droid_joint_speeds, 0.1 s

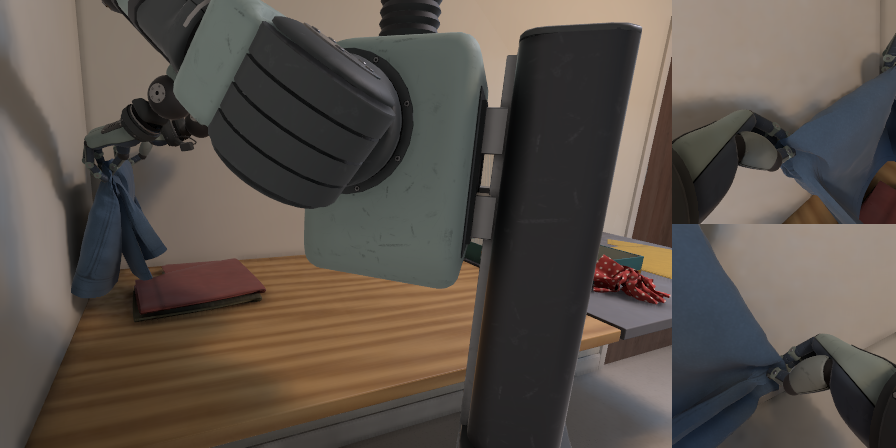R joints 109 21 14 40 -38 -21 -39, 758 -208 1072, 46 25 -85, 61 61 50, 0, tips 20 36 103, 18 49 107, 7 44 105, -10 39 103. L joints 124 -10 64 77 73 14 41, 604 -50 1076, 40 -26 -88, -78 -60 -18, 0, tips 11 -38 102, 19 -47 106, 2 -48 106, -10 -40 102. Torso joints 737. Base. Camera -52 459 1156, 36 -91 -22, -92 -38 5

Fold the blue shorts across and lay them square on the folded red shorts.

[0.00, 0.00, 0.00, 0.00, 0.00, 0.00, 0.00, 1.00, 0.000, 0.000, 0.000, 0.000, 0.000, 0.000, 0.000, 0.000, 0.000, 0.000, 0.000, 0.000, 0.00, 0.00, 0.00, 0.00, 0.00, 0.00, 0.00, 1.00, 0.000, 0.000, 0.000, 0.000, 0.000, 0.000, 0.000, 0.000, 0.000, 0.000, 0.000, 0.000, 0.000, 0.000, 0.000, 0.00]
